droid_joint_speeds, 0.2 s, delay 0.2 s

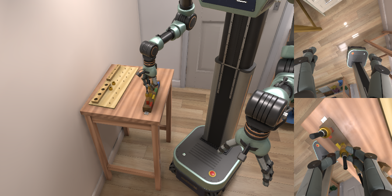R joints -23 9 110 7 -87 99, 289 -284 109, 0 -3 -100, -9 -100 3, 10, tips 0 -14 145, 12 14 147, -12 12 146. L joints 22 15 86 15 -108 89, 524 335 253, 0 0 -100, 0 -100 0, 126, tips 0 75 145, 12 -74 147, -12 -74 147. Torso joints 922. Base. Camera 972 410 850, -52 -56 -65, -69 72 -6

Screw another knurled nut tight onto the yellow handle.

[0.07, 0.04, -0.05, 0.09, -0.07, 2.11, 1.00, 0.000, 0.000, 0.000, 0.000, 0.000, 0.000, 0.000, 0.000, 0.000, 0.00, 0.00, 0.00, 0.00, 0.00, 0.00, 0.00, 0.000, 0.000, 0.000, 0.000, 0.000, 0.000, 0.000, 0.000, 0.000, 0.000, 0.000, 0.000, 0.00]
